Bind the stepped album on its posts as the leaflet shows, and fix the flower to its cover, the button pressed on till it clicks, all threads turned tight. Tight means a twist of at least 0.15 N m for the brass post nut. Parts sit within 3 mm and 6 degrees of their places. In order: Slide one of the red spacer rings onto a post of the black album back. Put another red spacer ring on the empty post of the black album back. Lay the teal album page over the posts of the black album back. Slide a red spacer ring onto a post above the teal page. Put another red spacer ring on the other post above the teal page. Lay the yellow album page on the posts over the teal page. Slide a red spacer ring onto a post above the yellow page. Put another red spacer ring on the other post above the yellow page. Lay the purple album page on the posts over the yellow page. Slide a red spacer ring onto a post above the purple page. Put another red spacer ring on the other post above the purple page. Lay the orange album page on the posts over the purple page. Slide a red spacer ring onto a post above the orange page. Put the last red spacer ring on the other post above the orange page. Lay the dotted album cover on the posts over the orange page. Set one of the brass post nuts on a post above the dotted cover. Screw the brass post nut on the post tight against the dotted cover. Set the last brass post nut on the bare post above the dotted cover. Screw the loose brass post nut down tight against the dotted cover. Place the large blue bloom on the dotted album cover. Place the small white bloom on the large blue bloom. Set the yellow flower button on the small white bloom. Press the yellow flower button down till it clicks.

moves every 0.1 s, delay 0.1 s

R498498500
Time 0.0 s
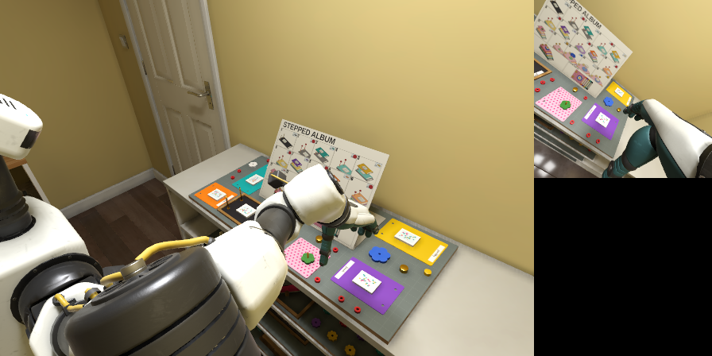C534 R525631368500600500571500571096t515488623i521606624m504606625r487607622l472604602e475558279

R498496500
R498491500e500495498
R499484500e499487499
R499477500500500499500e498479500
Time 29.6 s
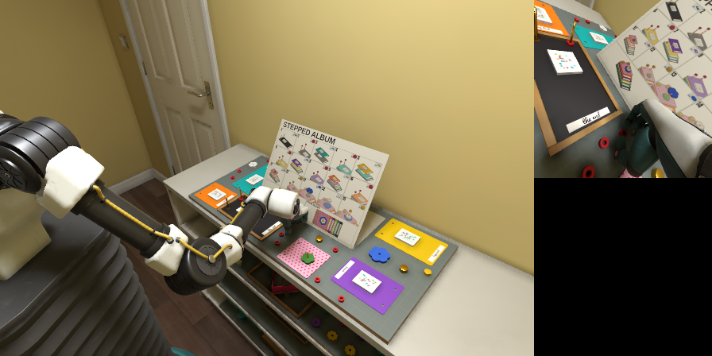C534 R501691446501600501529499596003t518533606i518559608m506544566r490541559l479541553e450630358

R471469483500502500500
R461473477500503500500
R460479477500503500500
R465483481500502501500
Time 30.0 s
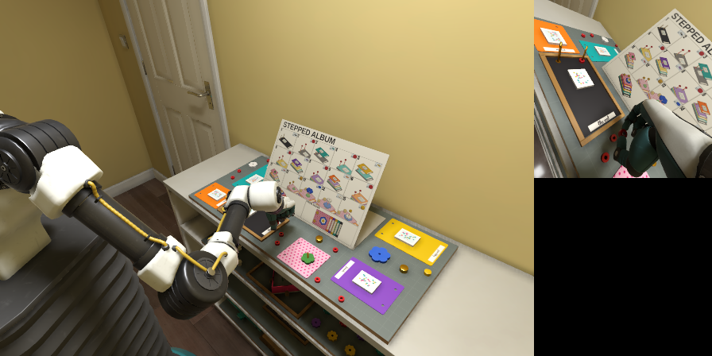C534 R489679439501600501532499595003t518533606i518559608m506544566r490541559l479541553e453624343

R475487487
R483490492499501501500
R492494497
R497498500500500500500
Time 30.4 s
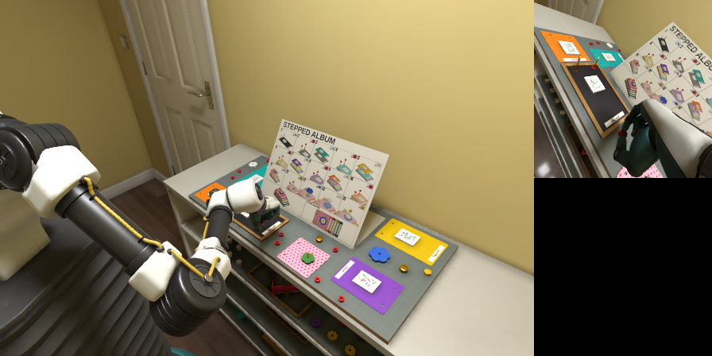C534 R479675434500600500534500594003t518533606i518559608m506544566r490541559l479541553e454618333

R499499500
hold
hold
R499499501 B501500504
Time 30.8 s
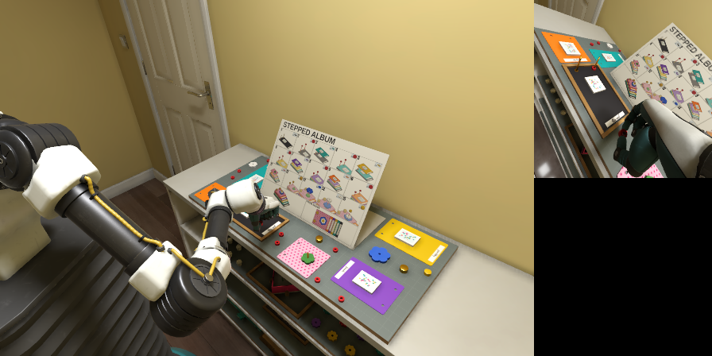C534 R479674434500600501534499594003t518533606i518559608m506544566r490541559l479541553e455618332

B506499516
B512498533
B518497549
B522497560
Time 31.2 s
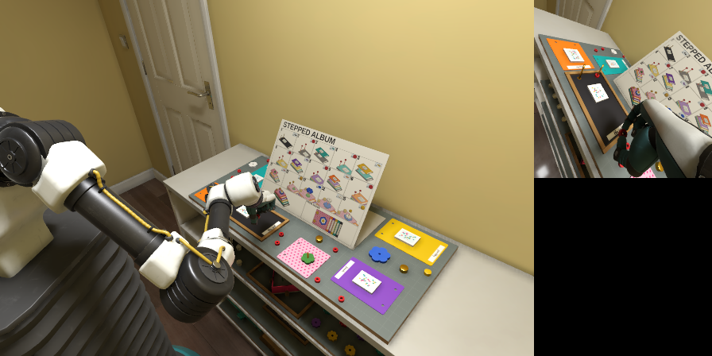C534 R476674444500600501527499596003t518533606i518559608m506544566r490541559l479541553e458618339

B525497565
B525498565
B523498561
B518498551
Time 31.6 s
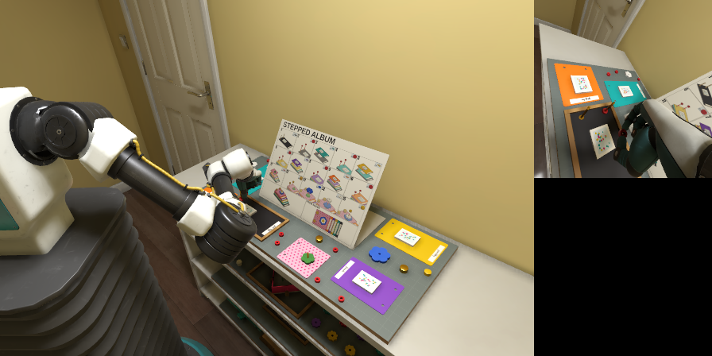C534 R464675477500600500508500600003t518533606i518559608m506544566r490541559l479541553e465618369

B513498536
B507499519
hold
hold
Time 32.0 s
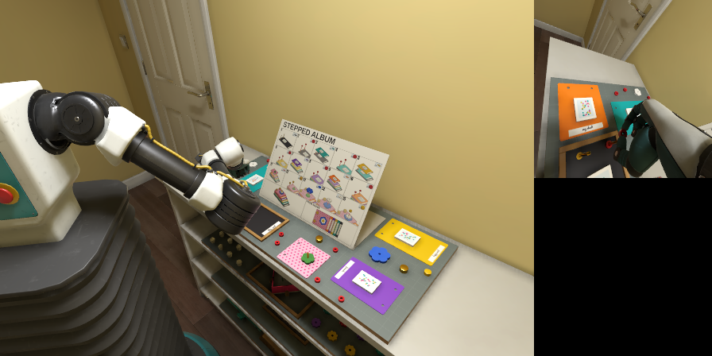C534 R455675491500600500499500600003t518533606i518559608m506544566r490541559l479541553e468618387

hold
Rt500501500i501496498m500501499r500501499l500500499
hold
hold
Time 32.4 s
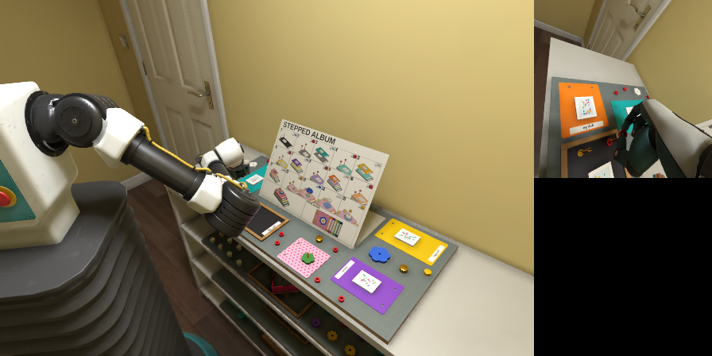C534 R456674490500600501499499600003t518533606i518559607m506544566r490542558l478541553e468618387

hold
hold
R498498499
R494499494
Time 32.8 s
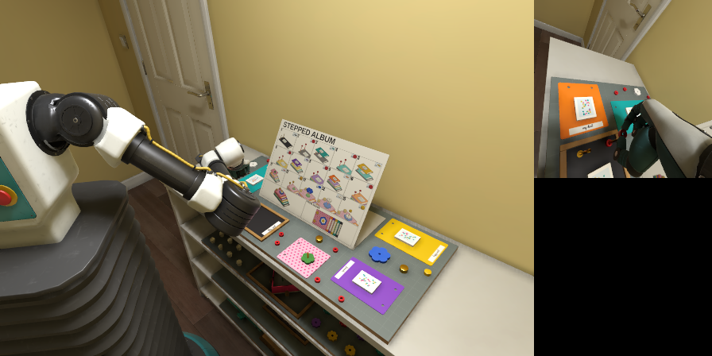C534 R456674491500600501499499600004t518533606i519559607m506545565r490542558l478541552e468618387

R490499488500501500500
R485499482500502500500
R481498478499502500500
R483499480499502500500
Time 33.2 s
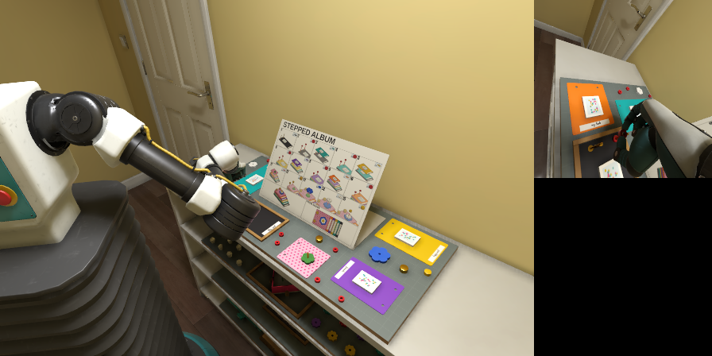C534 R451674485500600501501499600004t518533606i519559607m506545565r490542558l478541552e468617383

R487499485
R493499493
hold
hold
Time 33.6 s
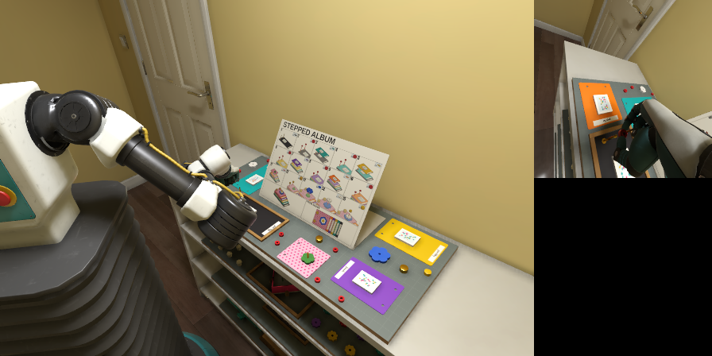C534 R447674480500600500502500600004t518533606i519559607m506545565r490542558l478541552e466618378

hold
hold
R498499501
hold
hold
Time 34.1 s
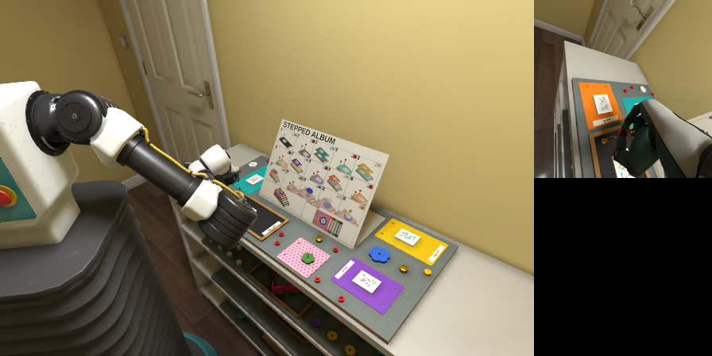C534 R447674480500600500502500600004t518533606i519559607m506545565r490542558l478541552e466618378

hold
R499501502
R499503502
R499504501
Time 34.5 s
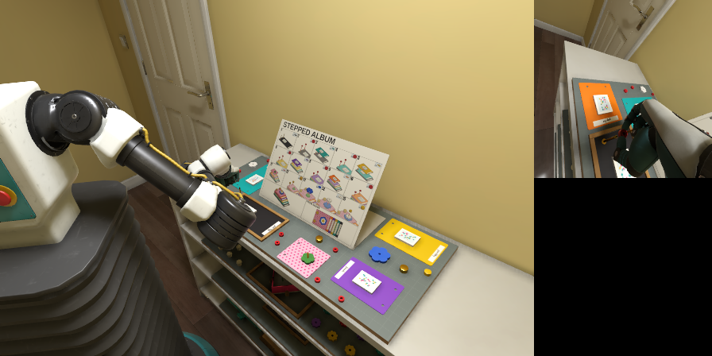C534 R447675480500600500502500600004t518533606i519559607m506545565r490542558l478541552e465618378

R500505501
R500505501
R500505501
R499504501
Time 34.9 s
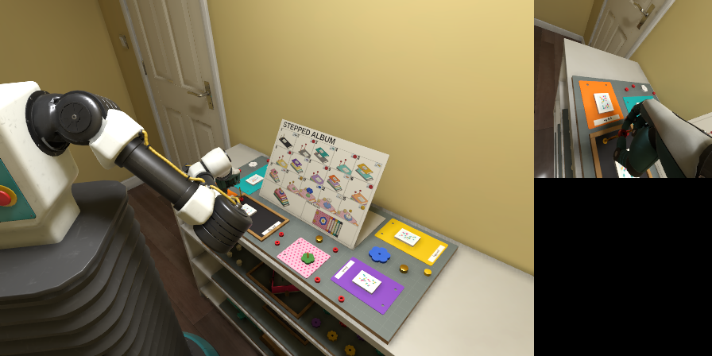C534 R447678481500600500502500600004t518533606i519559607m506545565r490542558l478541552e463621378

R499504501
R499504501500501500500
R499505501
R499505500
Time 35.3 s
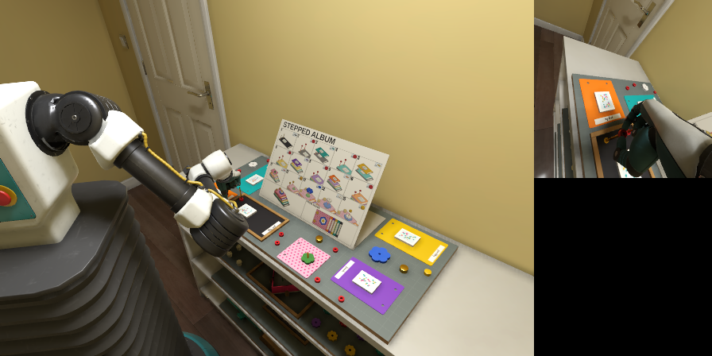C534 R447680481500600500503500600004t518533606i519559607m506545565r490542558l478541552e460624378

R499505500
R499505501
R499505501
R499504501
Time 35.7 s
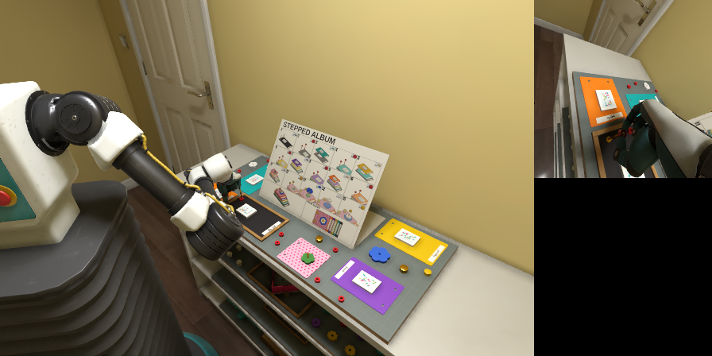C534 R447682481500600500503500600004t518533607i519559607m506545565r490542558l478541552e458626377

R499504500
R499505500
R499505500
R499505501
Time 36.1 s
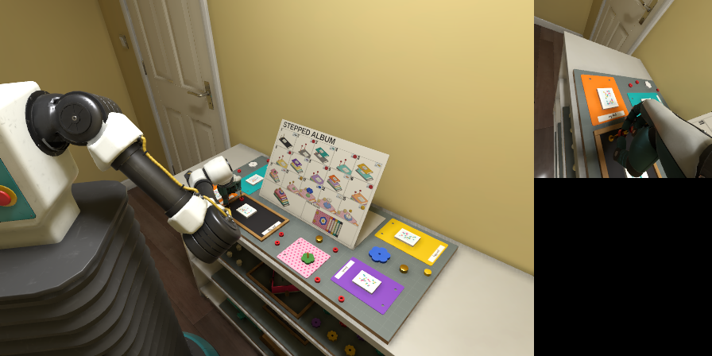C534 R447685481500600500503500600004t518533606i519559607m506545565r490542558l478541552e456627377

R499504501
R499504501
R499504500
R499505500
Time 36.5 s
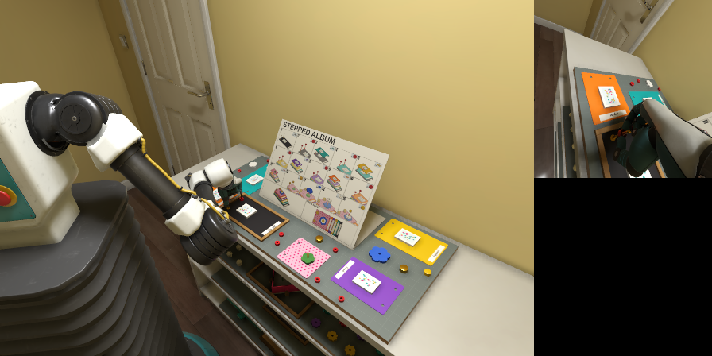C534 R447687481500600500503500600004t518533607i519559607m506545565r490542558l478541552e454628377

R499505501
R499505501
R499505500
R499505500
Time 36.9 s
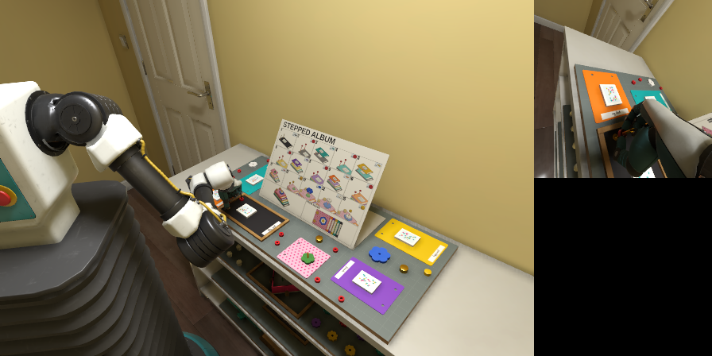C534 R447690481500600500503500600004t518533607i519559607m506545565r490542558l478541552e452630377

R499504501
R499504501
R499504500
R499505500
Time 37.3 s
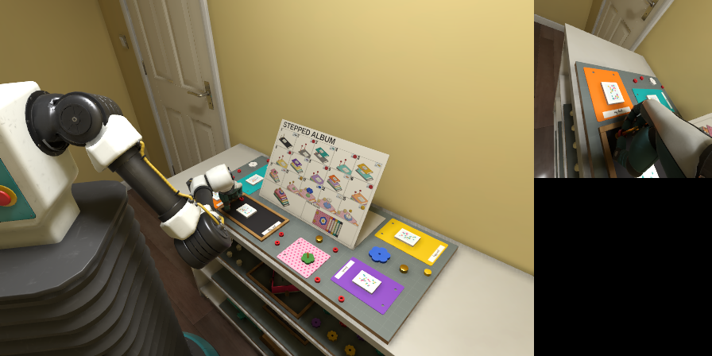C534 R447692481500600500503500600004t518533607i519559607m506545565r490542558l478541552e450631377

R499505501
R499505501
R499504500
R499499500t500502498i500498500
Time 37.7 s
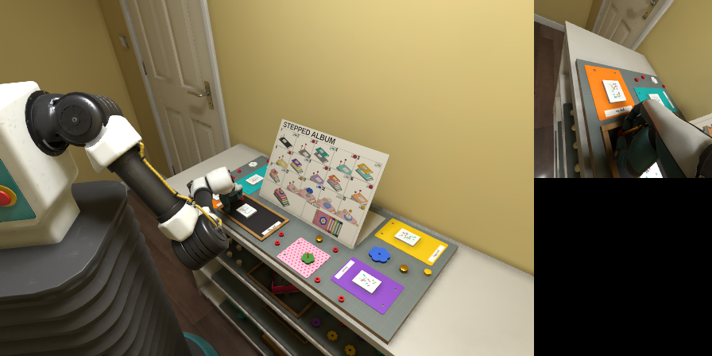C534 R447694481500600500503500600004t518533607i519558607m506545565r490542558l478541552e449632378

hold
hold
hold
hold
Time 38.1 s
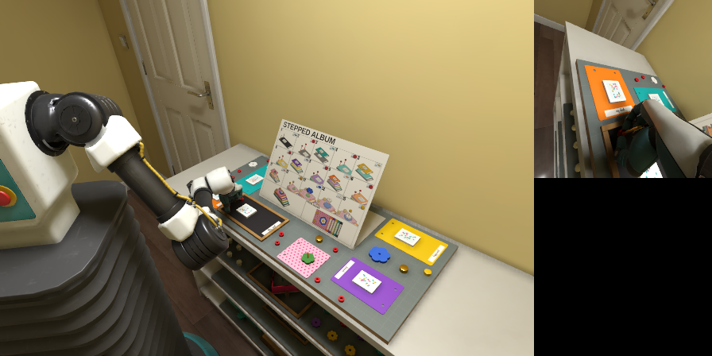C534 R447693481500600500503500600004t518533606i518559607m506545565r490542558l478541552e449632377

hold
R499499500i500498499
R499498500t500501500i500499500
Rt500498500i500501500
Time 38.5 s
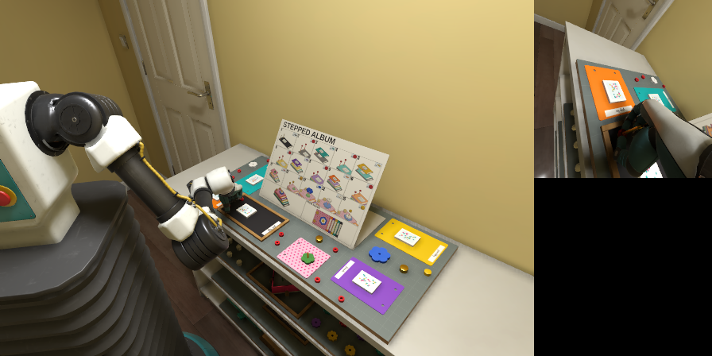C534 R447693481500600500503500600004t518533606i518559608m506545565r490542558l478541552e449632377

Rt500496500i500503500
Rt500495501i500504499
Rt500497500
Rt500499500
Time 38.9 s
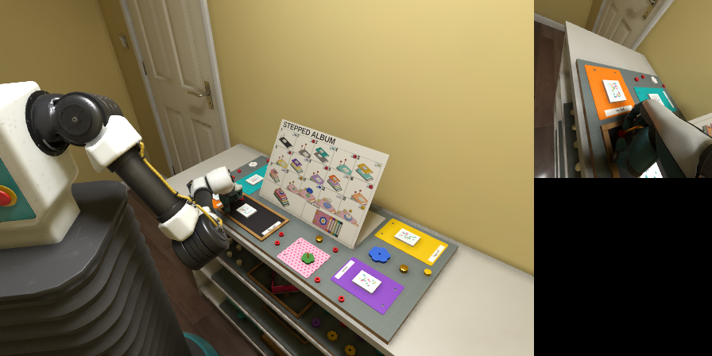C534 R447693480500600500503500600009t518529607i518562607m506545565r490542558l478541552e449632377

R499494502i499503501
R499487502
R499478501m500499502r500500502l500500502
R499468500m500499505r500498503l500499504
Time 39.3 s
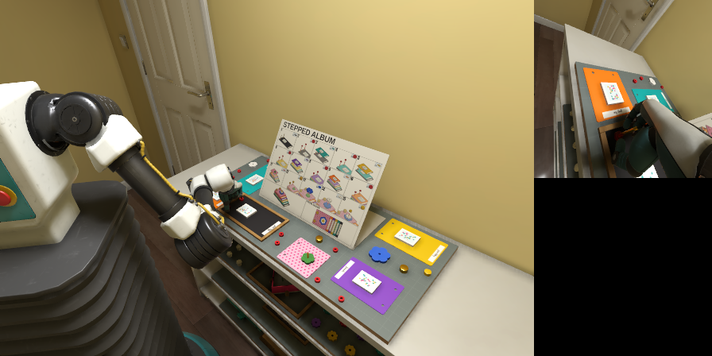C534 R447689481500600500503500600011t518528606i518565608m506545566r490542558l478541553e453630377

R500463502500499499500m500500506r500497504
R501466505500497498500m500500506r500498504l500500503
R504473514500493496500r500500502l500500502
R510479527500489492500r500500502
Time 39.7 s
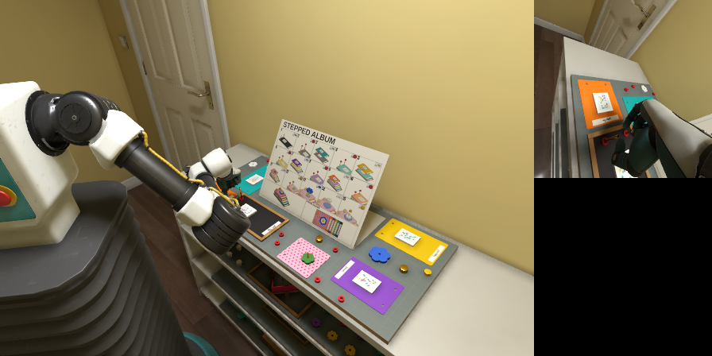C534 R448676482502600500500500600011t518529606i517565608m507544572r490539563l478540557e462622379

R516486539502484488500m500500501r500500502l501500501
R520491546503479485500l501500501
R521496547505476483500
R520499546507475483500r500501501l500499501
